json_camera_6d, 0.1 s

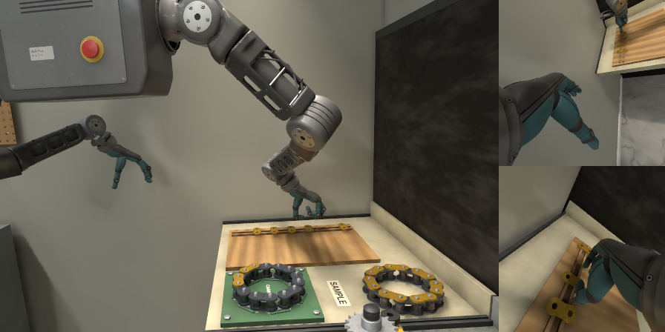R 203 186 1160, 7 98 18, 100 -7 0, 18, tips 17 24 106, 17 70 108, 6 44 74, -10 40 66. L -397 56 1161, 6 98 18, -79 15 -59, 96, tips 15 12 123, 21 -106 124, 4 -106 125, -13 -107 122. Base. Camera 456, -5 -98 -18
{"right": {"position": [0.203, 0.186, 1.160], "rotation": [-0.014, -0.181, 0.983, 0.998, -0.067, 0.002], "gripper": 0.018, "thumb": [0.017, 0.024, 0.106], "index": [0.017, 0.070, 0.108], "middle": [0.006, 0.044, 0.074], "ring": [-0.010, 0.040, 0.066]}, "left": {"position": [-0.397, 0.056, 1.161], "rotation": [0.605, 0.106, -0.789, -0.794, 0.152, -0.588], "gripper": 0.096, "thumb": [0.015, 0.012, 0.123], "index": [0.021, -0.106, 0.124], "middle": [0.004, -0.106, 0.125], "ring": [-0.013, -0.107, 0.122]}, "base": [0.000, 0.000, 0.000]}

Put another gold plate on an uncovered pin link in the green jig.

{"right": {"position": [0.204, 0.192, 1.161], "rotation": [-0.017, -0.184, 0.983, 0.998, -0.069, 0.004], "gripper": 0.018, "thumb": [0.017, 0.023, 0.106], "index": [0.017, 0.070, 0.108], "middle": [0.006, 0.044, 0.074], "ring": [-0.010, 0.040, 0.066]}, "left": {"position": [-0.397, 0.055, 1.161], "rotation": [0.605, 0.105, -0.789, -0.794, 0.152, -0.588], "gripper": 0.096, "thumb": [0.015, 0.012, 0.123], "index": [0.021, -0.106, 0.124], "middle": [0.004, -0.106, 0.125], "ring": [-0.013, -0.107, 0.122]}, "base": [0.000, 0.000, 0.000]}
